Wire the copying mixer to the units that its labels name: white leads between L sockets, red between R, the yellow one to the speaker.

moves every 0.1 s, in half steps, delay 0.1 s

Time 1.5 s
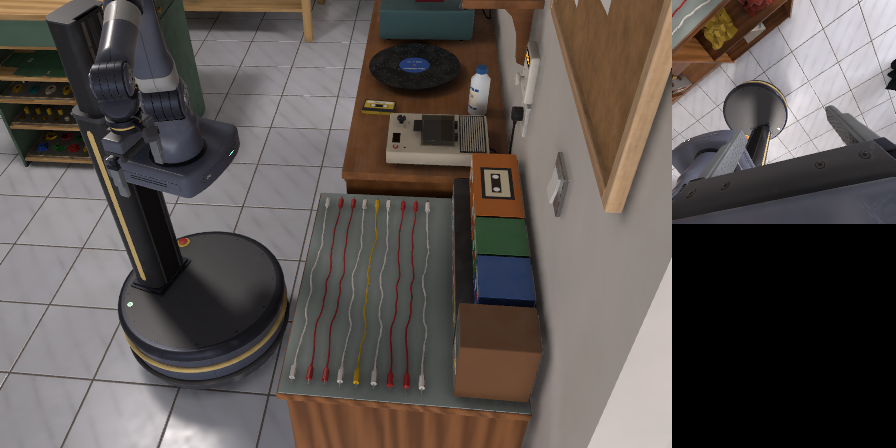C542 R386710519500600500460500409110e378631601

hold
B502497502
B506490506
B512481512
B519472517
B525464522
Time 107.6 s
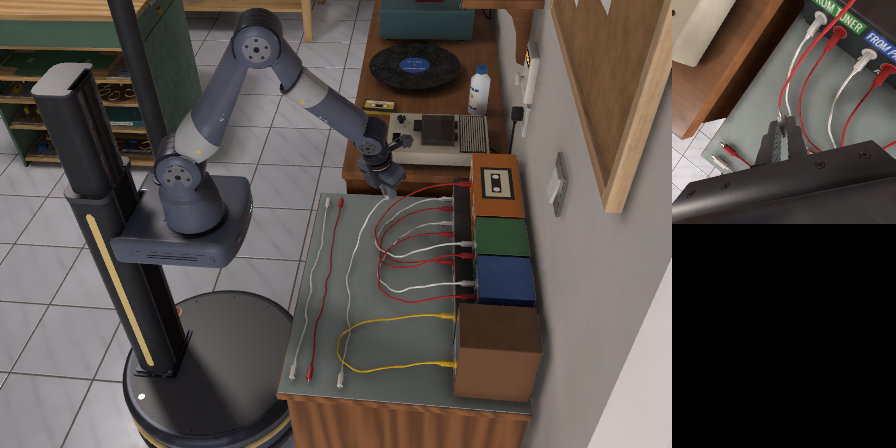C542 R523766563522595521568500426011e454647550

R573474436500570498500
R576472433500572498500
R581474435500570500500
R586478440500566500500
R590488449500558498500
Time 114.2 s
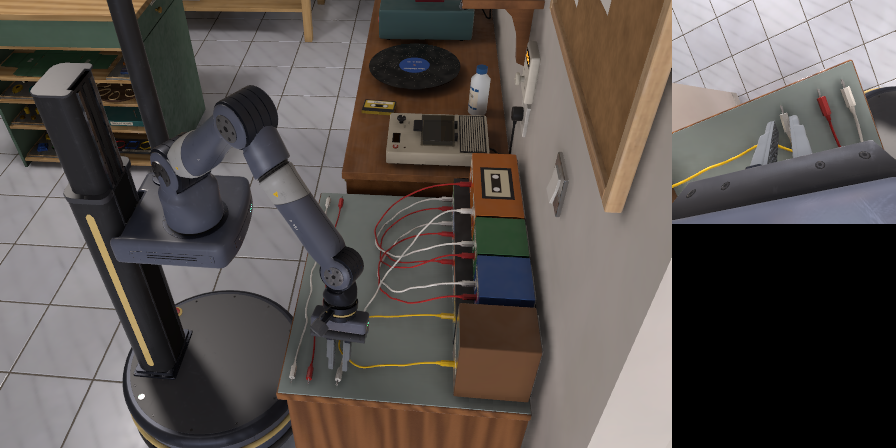C542 R487783445492595470402499521018e451662501

R498524500500498500482
hold
hold
hold
R496496503
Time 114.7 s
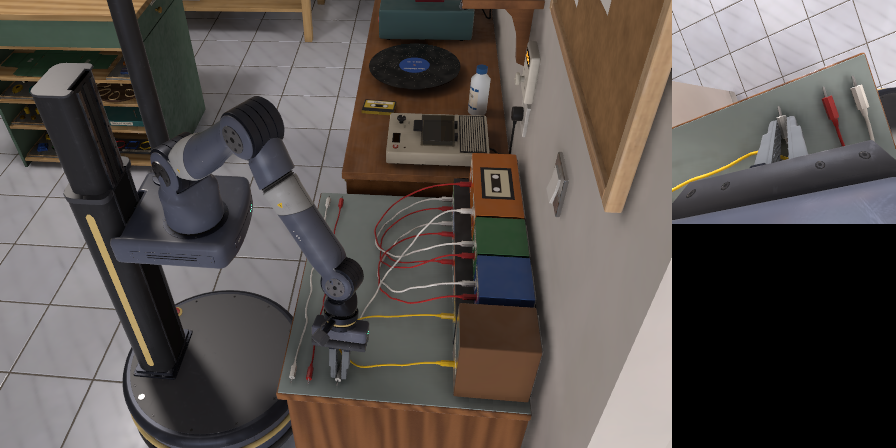C542 R487788445493595470402499520012e453666499

R488478511500496500500
R474460524500488500500
R451456551500474500500
R438460574500460500500
R452456594500452500500
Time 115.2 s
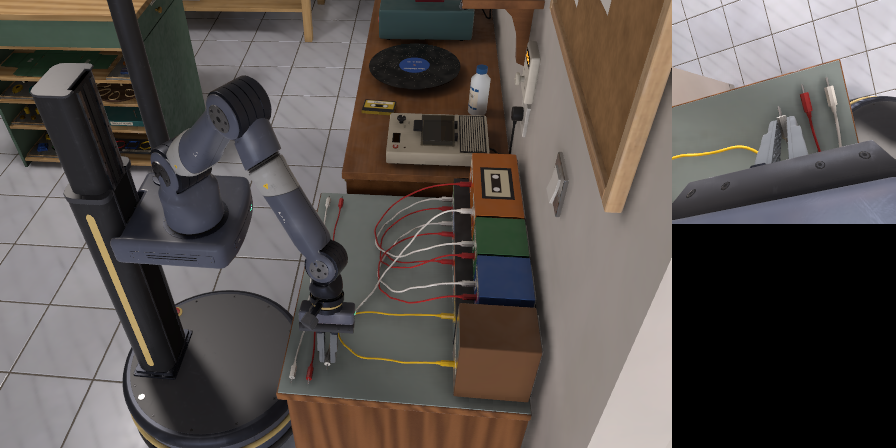C542 R480780453497595469400499506012e448657503

R478448604502446500500
R508442609502440500500
R529442604500436500500
R561448590500436502500
R589456578502434502500
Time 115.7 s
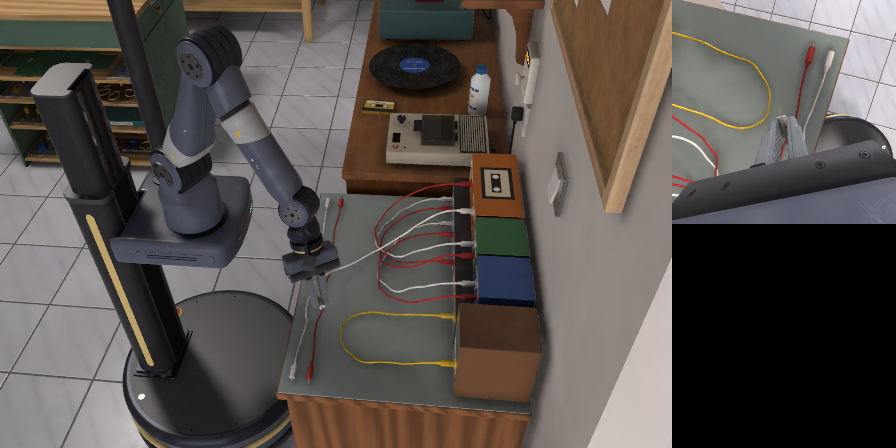C542 R479766480514595472412499453012e435641522

R612468559502432500500
R620478539502434500500
R626484527502436500500
R629488523502438498500
R627494521502444498500
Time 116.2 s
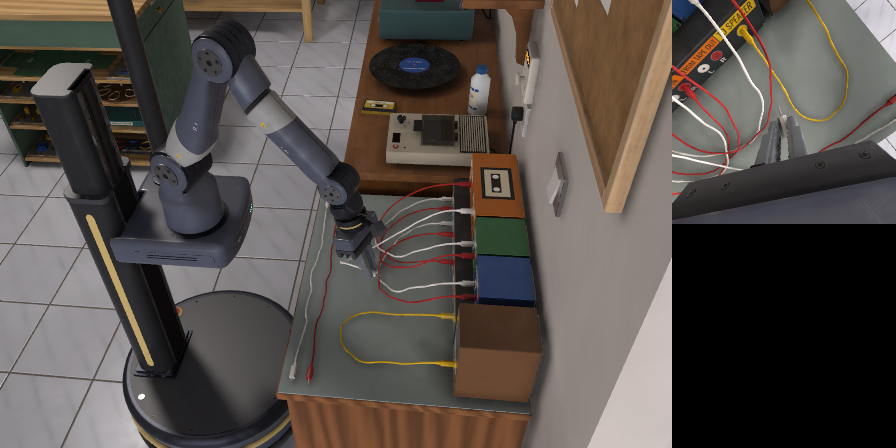C542 R513759492527595487459499409012e444644527

R622506518502450500500
R609538513500464500500
R589568508500478498500
R568588513500490498500
R547590519
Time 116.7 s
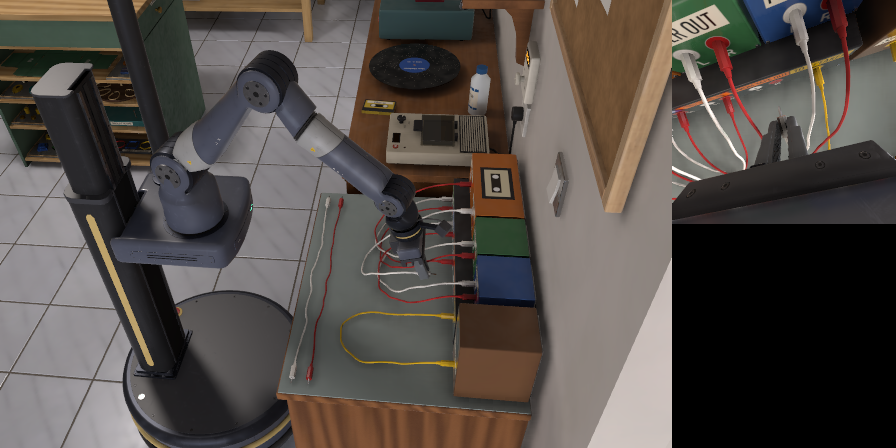C542 R538769495530595495487499401012e459656524

R530562535
R521530545
R511506533
hold
hold
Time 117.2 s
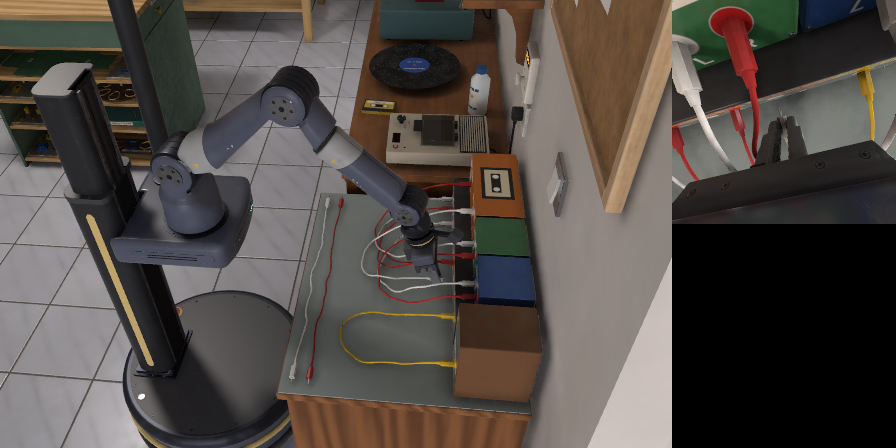C542 R545780503530595495487499401012e469666526

hold
R506500499502498502500
R514498497502496502500
R518498496
R516498497
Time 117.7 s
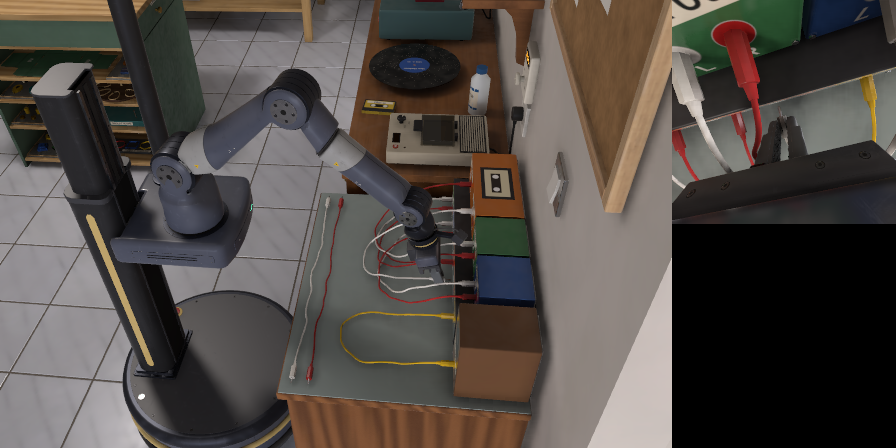C542 R547781503529596497489500401012e470668525

R516498497
R518498498500500498500
R520498498
R520498498499500496500
R522498496
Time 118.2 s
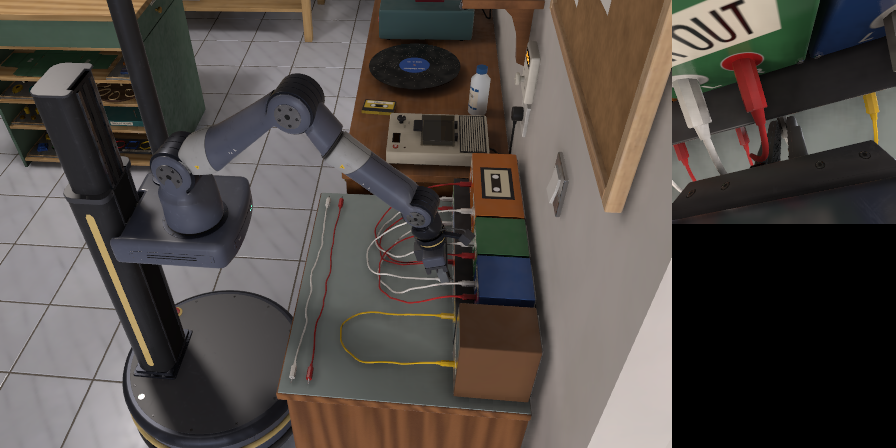C542 R550781502529596497489500401012e472670525

R522498496
hold
R516498497
R506498499499500496500
R498498500500500498500
R496498501500500500500
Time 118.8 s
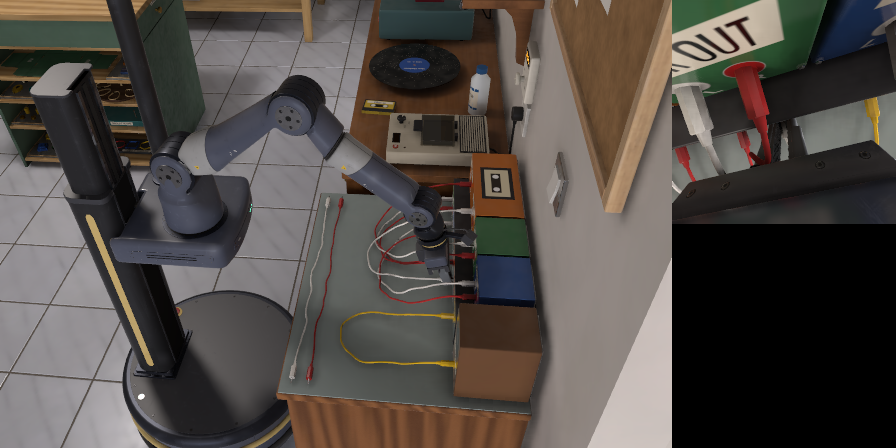C542 R551781502529596497489500401012e473671525

R496498501
hold
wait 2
R496498501500500500510
R496498501500500500506
hold
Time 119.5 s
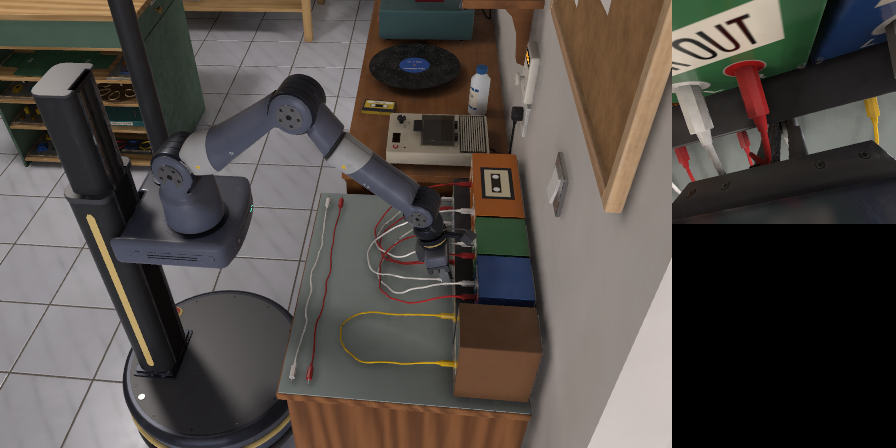C542 R551781502529596496489500401021e472670525

hold
R498494498
R490474492
R478450484
R461438467
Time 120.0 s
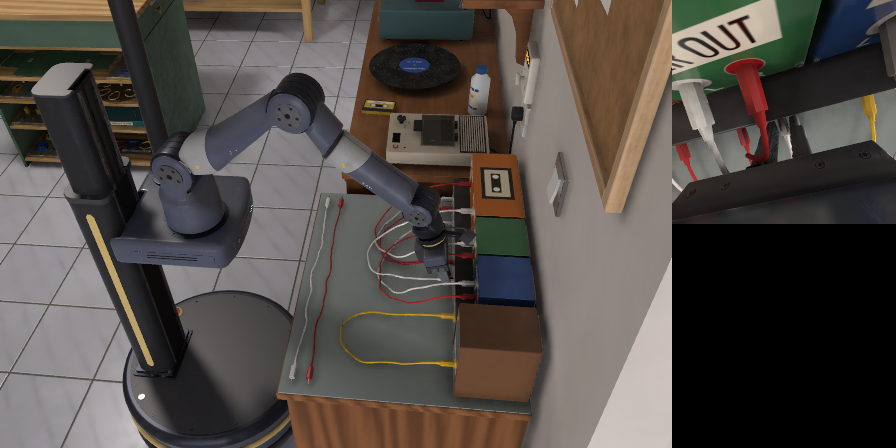C542 R550779502529596497489500401018e471669525

R445434458
R428430488500492500500
R417430533500480500500
R417452574500466500500
R420480598500456502500
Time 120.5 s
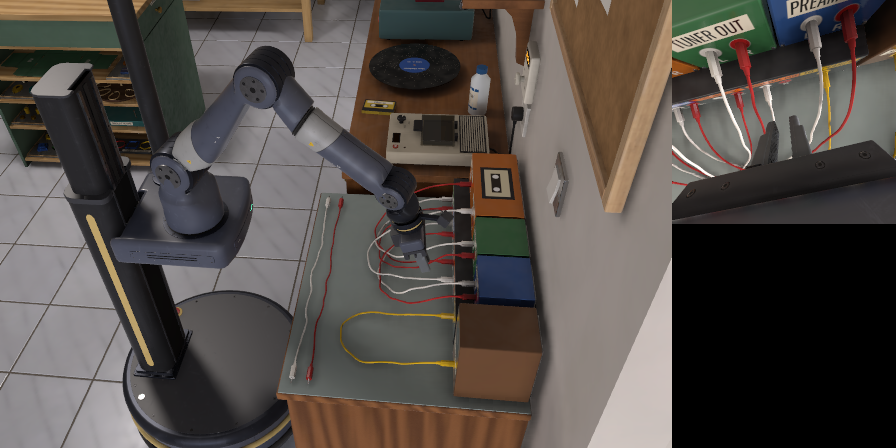C542 R534761499530595498496500400018e456652526

R424498609500450502500
R426504615500444500500
R426506615502442500500
R426506615502440500500
R427506613500438500500
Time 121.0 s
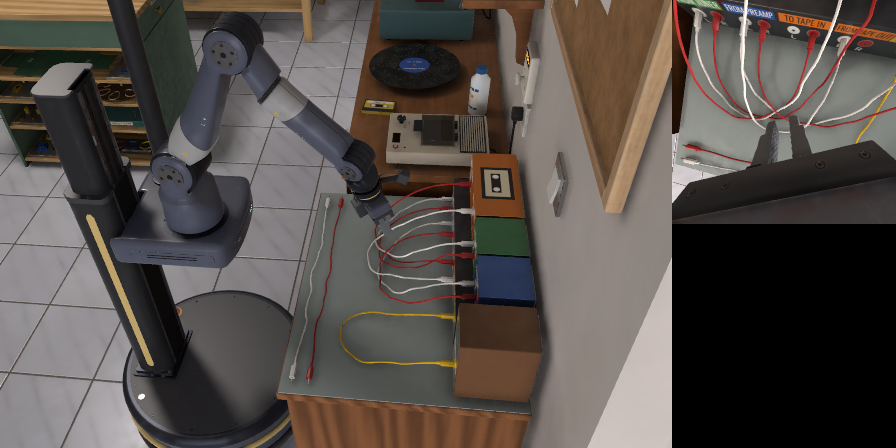C542 R514759528527596512542500409018e443641537

R426508615500438502500
R426508615502440502500
R427508613502440500500
R427510613502442500500
R429520612502444502500
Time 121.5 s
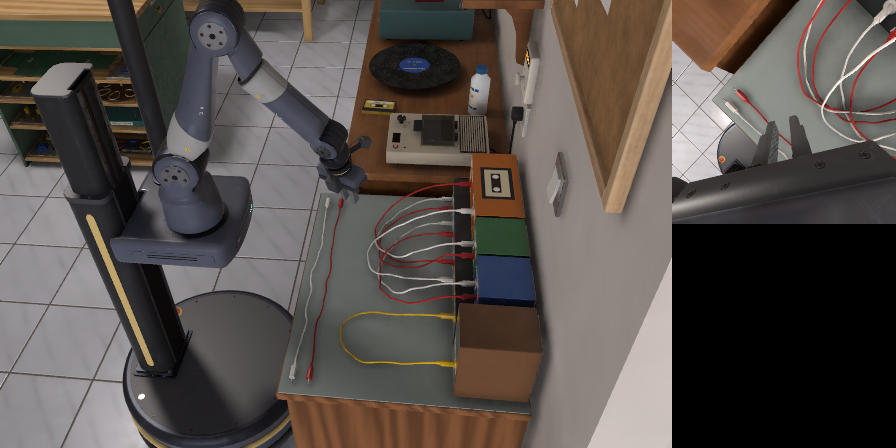C542 R492761561515595526587499450018e434636549

R441544602502450502500
R452568587502456502500
R471572557502470500500
R486562529502482500500
R496536511
